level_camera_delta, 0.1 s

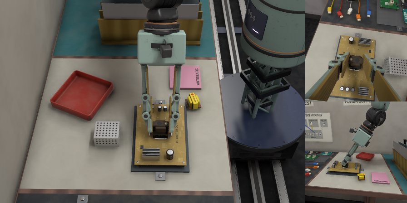R 22 873 687, 0 84 -55, -100 0 1, 42. Base. Camera 941, 0 75 66, 100 0 0

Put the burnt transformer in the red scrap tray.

R499482500500500500489 B500500500
